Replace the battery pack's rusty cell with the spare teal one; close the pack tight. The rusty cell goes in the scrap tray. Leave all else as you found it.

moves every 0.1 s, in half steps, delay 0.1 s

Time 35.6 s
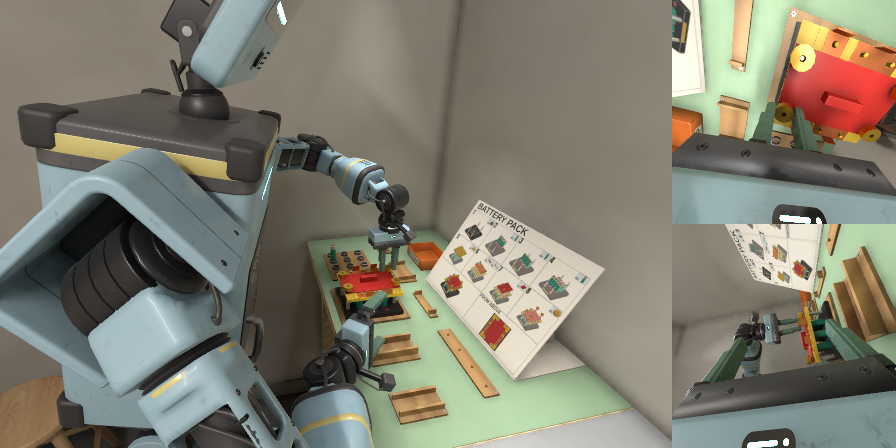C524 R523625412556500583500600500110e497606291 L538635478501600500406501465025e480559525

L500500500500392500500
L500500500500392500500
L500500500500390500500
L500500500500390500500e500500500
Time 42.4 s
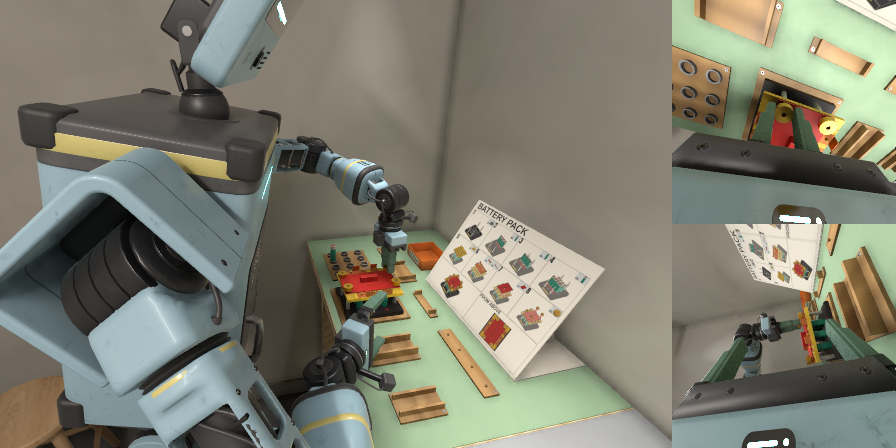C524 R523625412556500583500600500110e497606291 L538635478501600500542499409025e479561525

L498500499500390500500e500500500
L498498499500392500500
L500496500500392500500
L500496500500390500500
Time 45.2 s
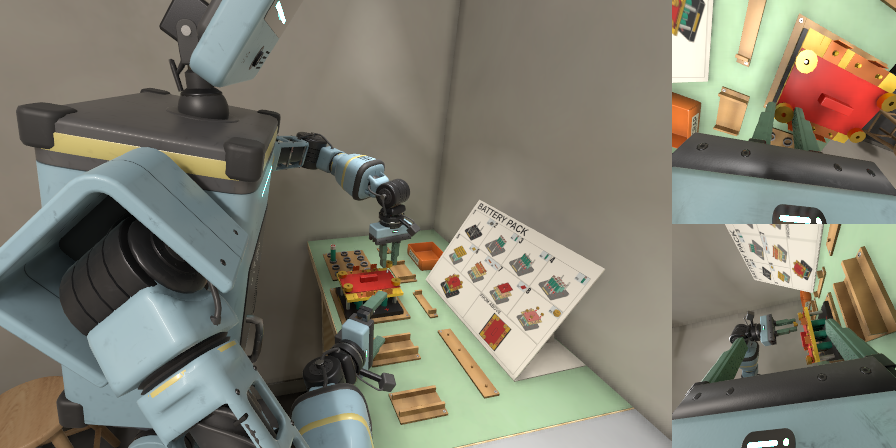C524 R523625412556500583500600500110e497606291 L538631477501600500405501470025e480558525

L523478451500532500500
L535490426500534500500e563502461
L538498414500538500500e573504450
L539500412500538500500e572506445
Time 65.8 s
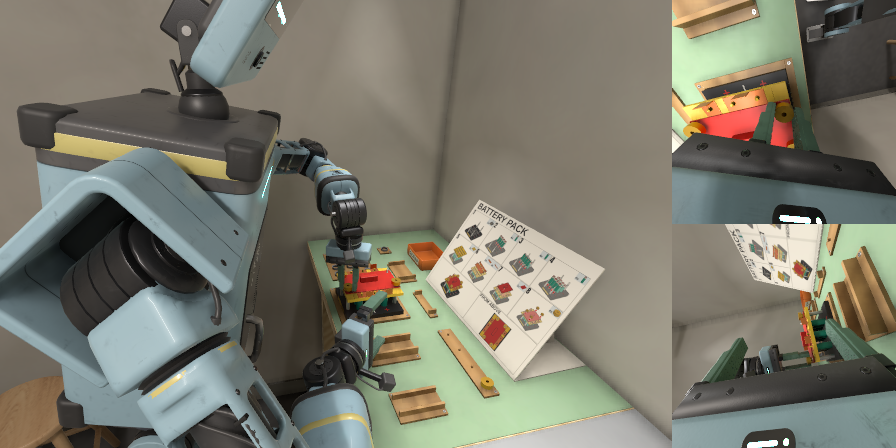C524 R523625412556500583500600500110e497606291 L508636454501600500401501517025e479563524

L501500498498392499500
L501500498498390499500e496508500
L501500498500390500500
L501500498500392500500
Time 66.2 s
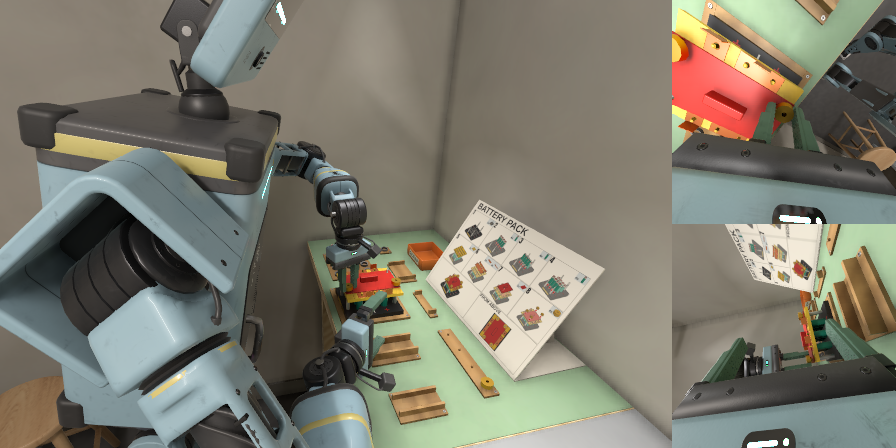C524 R523625412556500583500600500110e497606291 L508636454501600500420500440025e478566524

L501500498498392499500
L501500498498390499500e493506501
L503500499500390500500
L503500499500392500500
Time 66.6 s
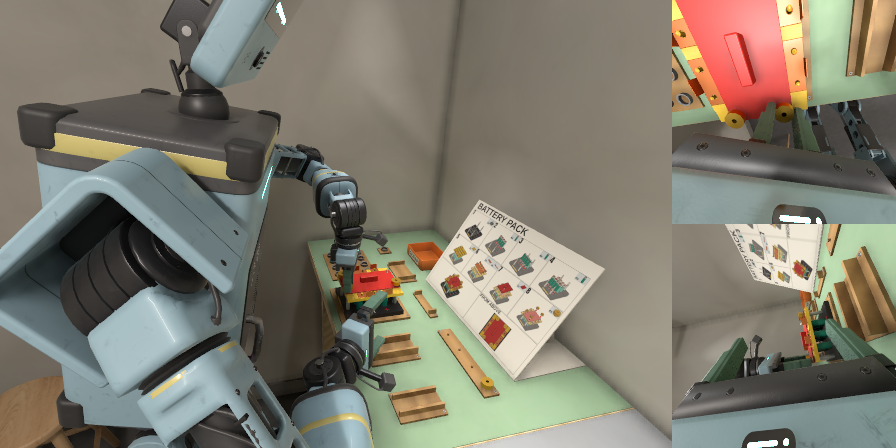C524 R523625412556500583500600500110e497606291 L508636454501600500490500400025e477568524

L503500499498392499500
L503500499498390499500
L503500499500390500500e496508500
L502500501500390500500
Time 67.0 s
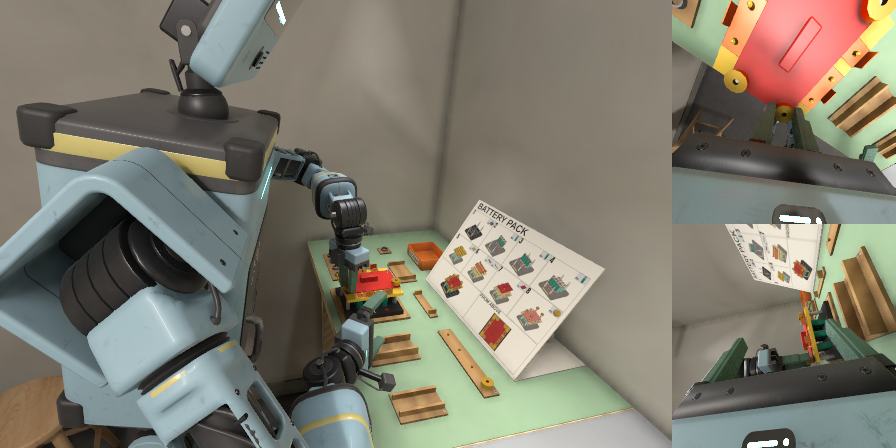C524 R523625412556500583500600500110e497606291 L508636454501600500566499425025e475571524

L502500501498398499500
L502500501500436500500
hold
hold
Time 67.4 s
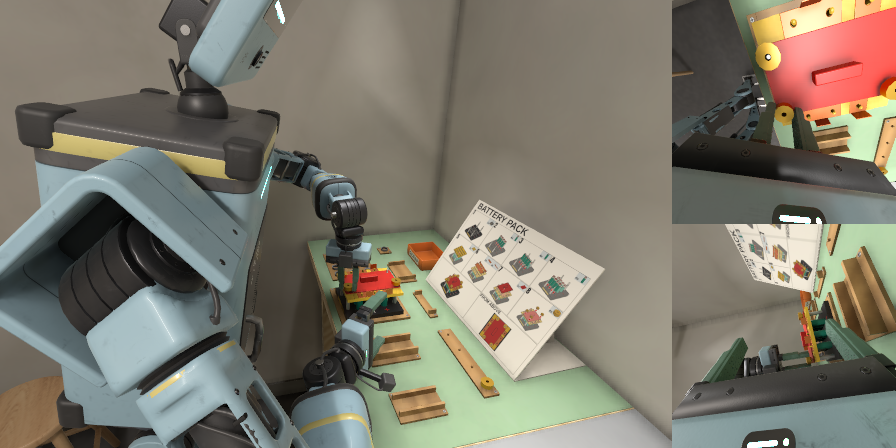C524 R523625412556500583500600500110e497606291 L508636454501600499597499475025e474573524

hold
L502500501501546498510
L502500501501592498508e507486504
L500500500500608500500
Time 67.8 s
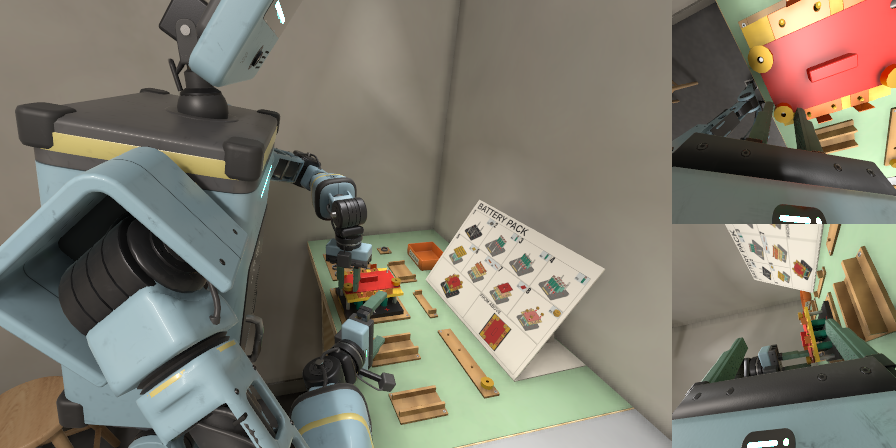C524 R523625412556500583500600500110e497606291 L508636454501600500588499453035e474572524

L498500499500608500500
L498500499500610500500
L500500500500610500500e509486500
L500500500500608500500
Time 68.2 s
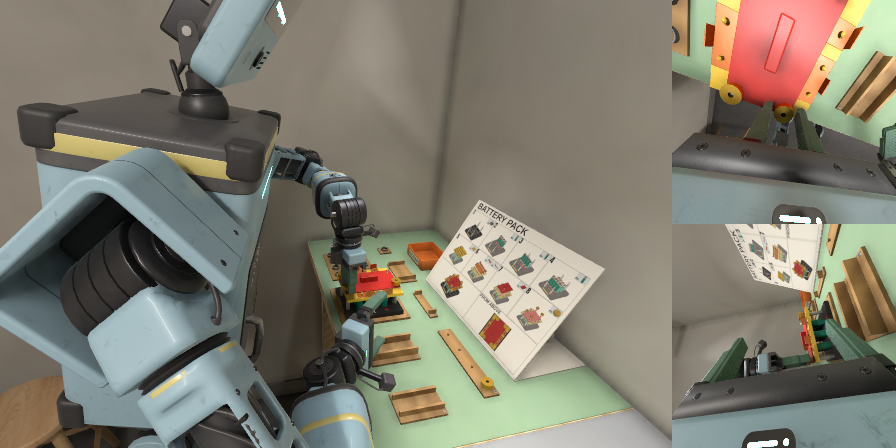C524 R523625412556500583500600500110e497606291 L508636454501600499526499403033e475570524

L500500500500608500500
L500500500500608500500
L500500500501608498500e507486499
L500500500501610498500
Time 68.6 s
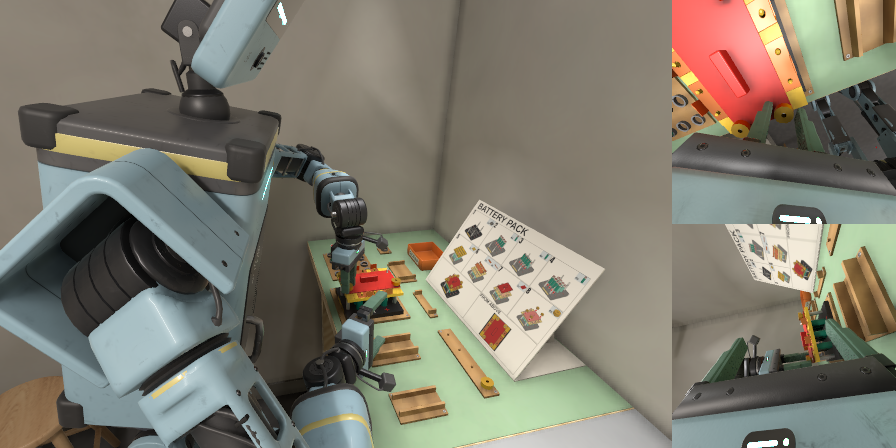C524 R523625412556500583500600500110e497606291 L508636454501600499448500415033e477568524

L500500500502610501500
L500500500502608501500
L500500500500608500500
L499500502500608500500e506484501
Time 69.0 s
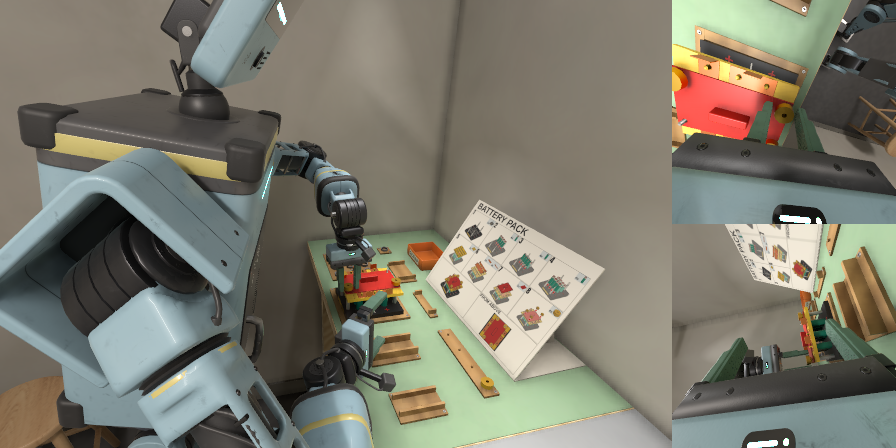C524 R523625412556500583500600500110e497606291 L508636454501600500402501480033e478565524

L499500502500608500500
L500498500500610500500
L500500500502610501500
L501500498502608501500e510486498
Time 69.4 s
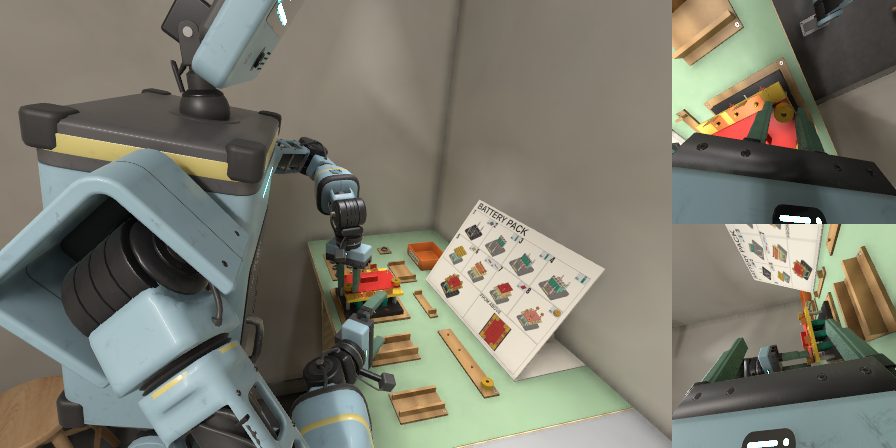C524 R523625412556500583500600500110e497606291 L508636454501600500419501559033e479563524

L500500500500608500500
L502500501500608500500
L500500500500608500500
L500500500500608500500e508486497
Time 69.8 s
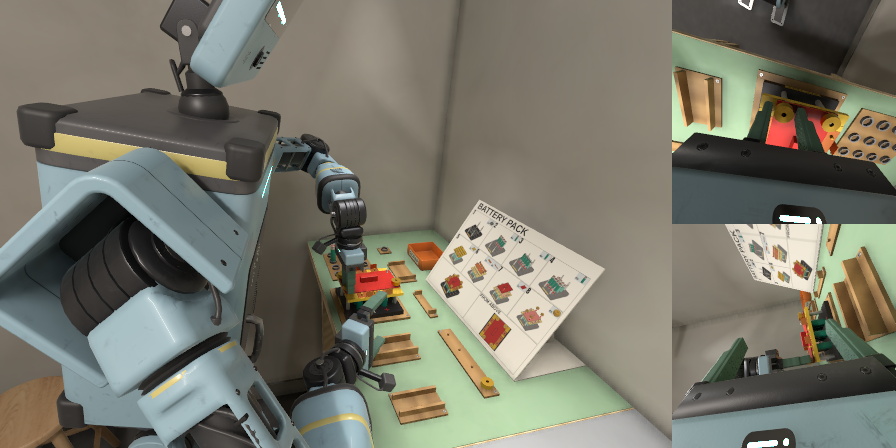C524 R523625412556500583500600500110e497606291 L508636454501600500487500599033e481560524

L500500500502610501500
L500500500503610499500
L500500500500602500500
L500500500500568500500
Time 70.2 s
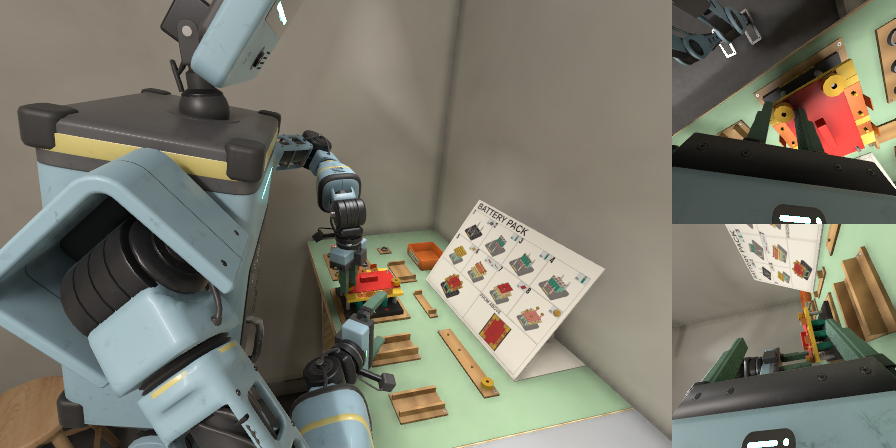C524 R523625412556500583500600500110e497606291 L508636454502600500564499577033e482558523

L500500500500532500483
L500500500500508500500
L500500500500488500500
L500500500500448500500e500500500
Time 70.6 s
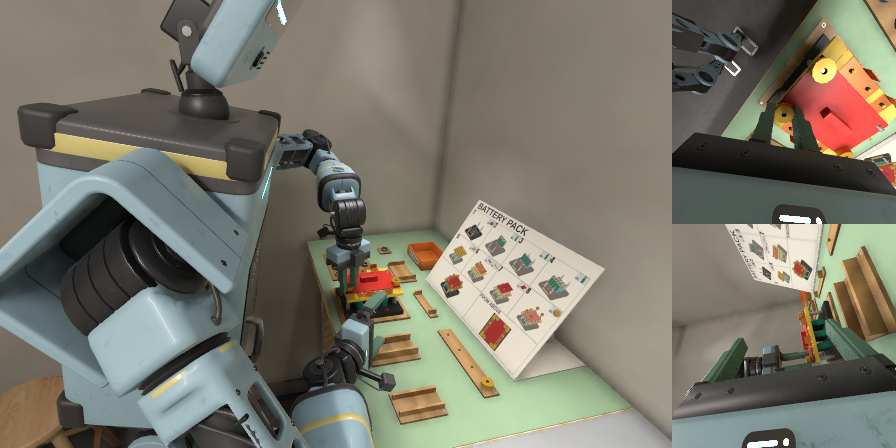C524 R523625412556500583500600500110e497606291 L508636454501600500579499562025e482557524

L500500500500410500500
L500500500500394500500
L500500500498392499500
L500500500498392499500e495508502
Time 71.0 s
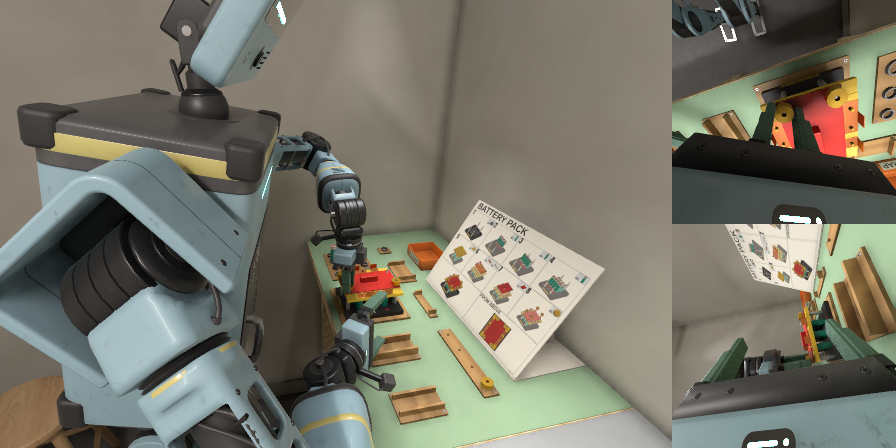C524 R523625412556500583500600500110e497606291 L508636454501600500525499597025e482559524

L500500500500390500500
L500500500500390500500
L500500500498390499500
L500500500498392499500
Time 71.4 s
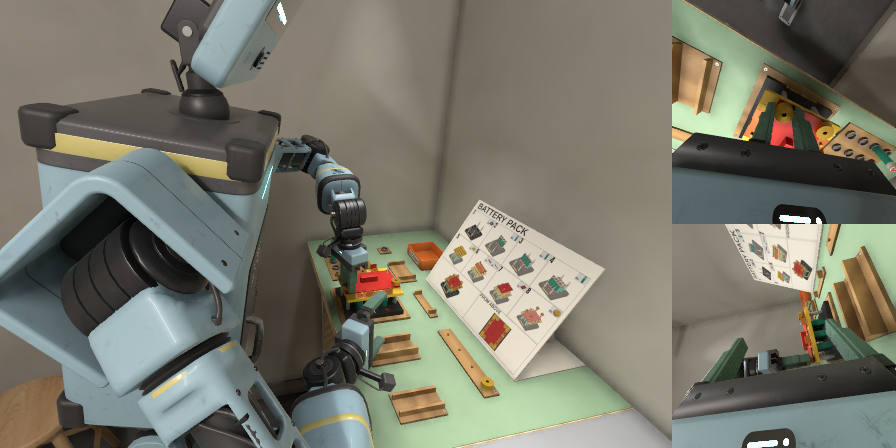C524 R523625412556500583500600500110e497606291 L508636454501600501446500584025e481561524

L500500500498392499500e495506502
L500500500498390499500
L501500498498390499500
L501500498498392499500
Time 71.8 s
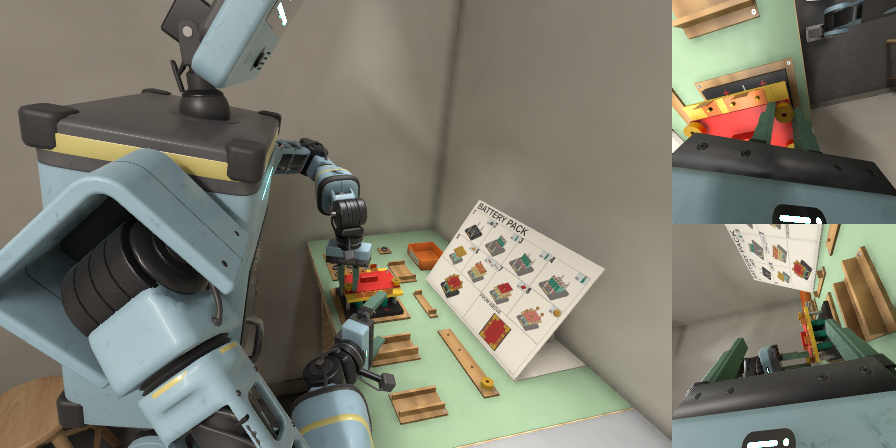C524 R523625412556500583500600500110e497606291 L508636454501600500402500517025e480563524

L501500498498392499500
L501500498498390499500e493506501
L501500498499390497500
L501500498501390498500
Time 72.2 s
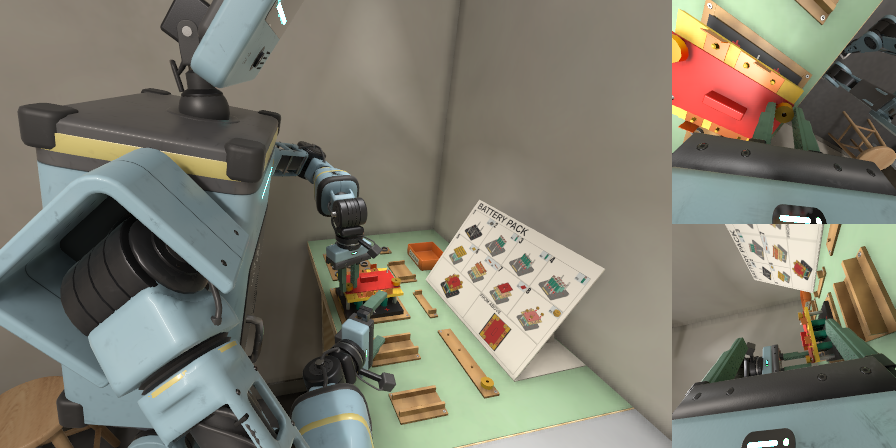C524 R523625412556500583500600500110e497606291 L508636454501600500420500439025e478566524

L501500498500392500500
L501498498498392499500e496506500
L501498498498392499500
L501500498500390500500
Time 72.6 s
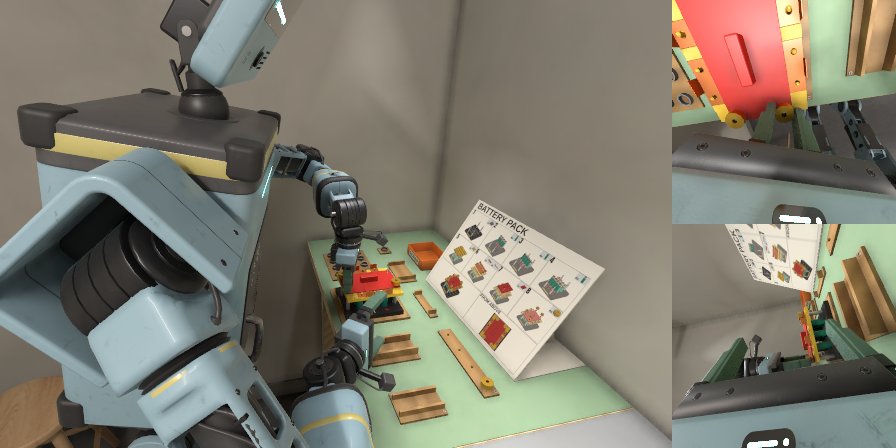C524 R523625412556500583500600500110e497606291 L508636454501600499490500401025e477568524

L501500498500390500500
L501500498498390499500
L500498500498392499500e496506500
L500498500498392499500
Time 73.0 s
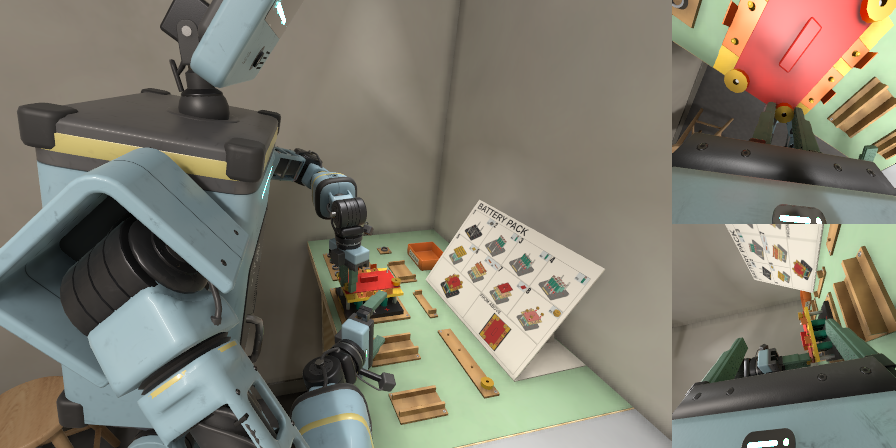C524 R523625412556500583500600500110e497606291 L508636454501600500566499425025e475571524

L500498500498398499500
L500500500498436499500
L500500500500476500500
L500500500500496500500
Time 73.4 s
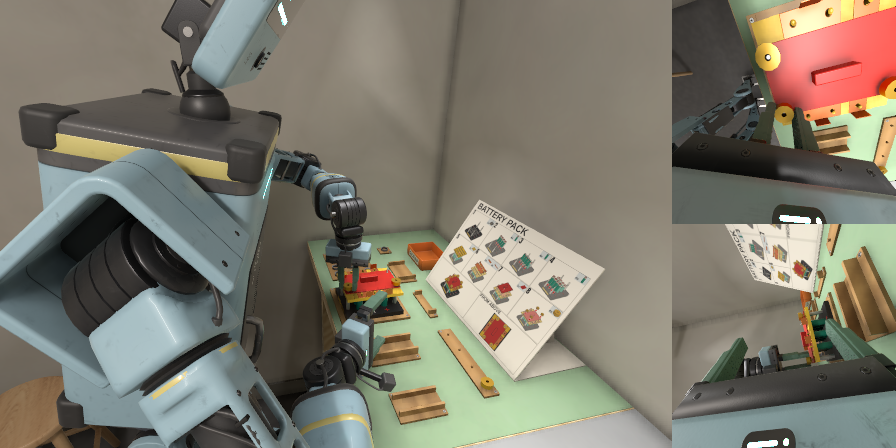C524 R523625412556500583500600500110e497606291 L508636454501600500597499474025e474573524

hold
L500500500500508500510
L500500500500546500508
L500500500500586500500e506486501
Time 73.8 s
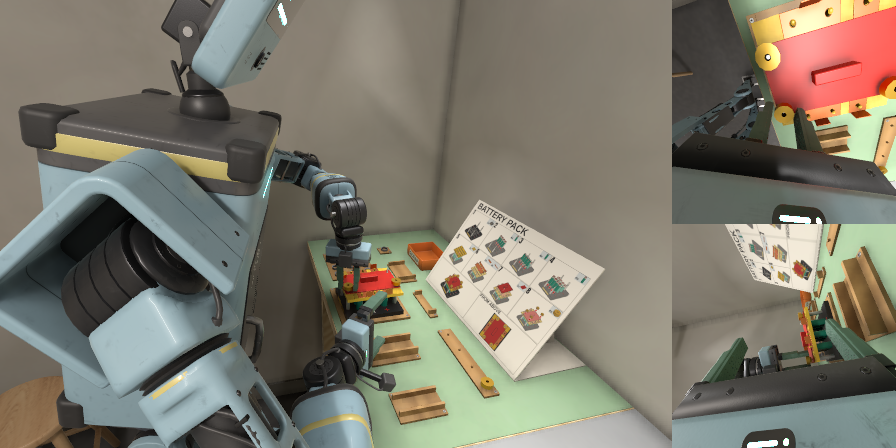C524 R523625412556500583500600500110e497606291 L508636454501600500595499469034e474573524

L500500500500606500500
L502498501500608500500
L500500500500608500500
L500500500500608500500e506486501
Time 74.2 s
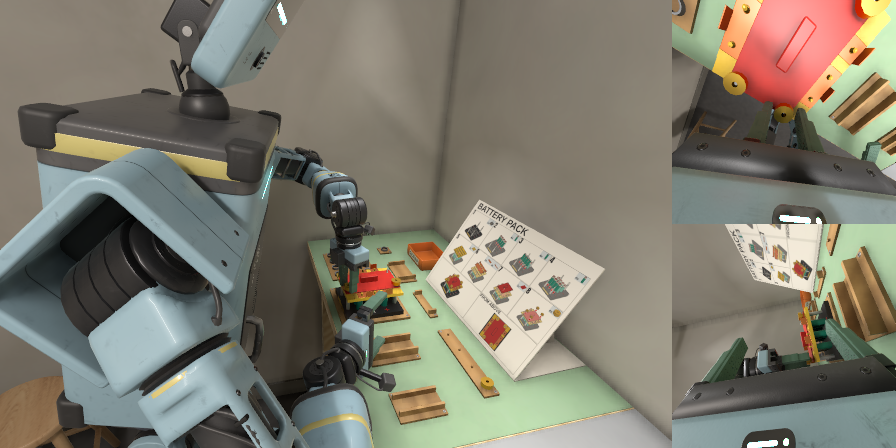C524 R523625412556500583500600500110e497606291 L508636454501600499546499411033e475570524

L500500500500610500500
L500500500501610498500
L498500499500608500500
L500500500500608500500e509486500
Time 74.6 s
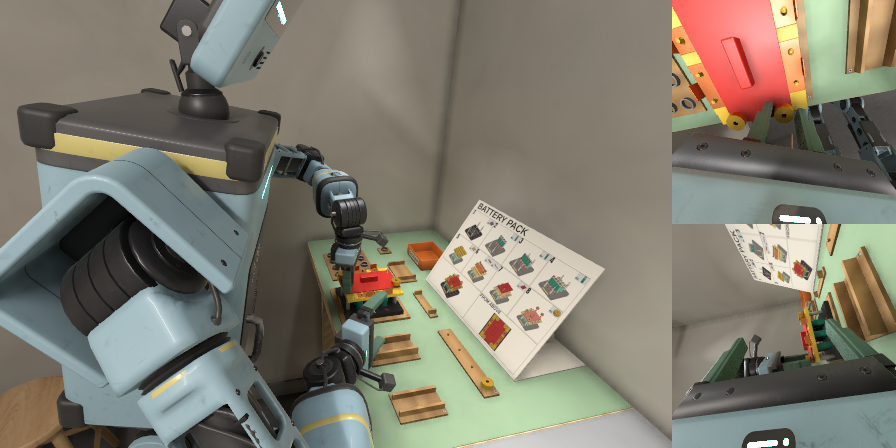C524 R523625412556500583500600500110e497606291 L508636454501600500466500406033e477568524

L502500501500608500500
L500500500500608500500
L500498500500610500500
L500500500500610500500
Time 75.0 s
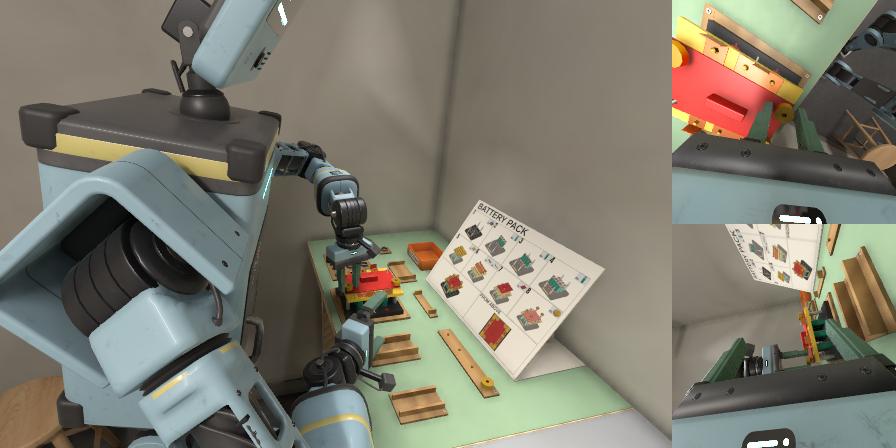C524 R523625412556500583500600500110e497606291 L508636454501600499408501461033e478565524

L500500500501608498500e508486497
L500500500501608498500
L500500500502608501500
L500500500502608501500
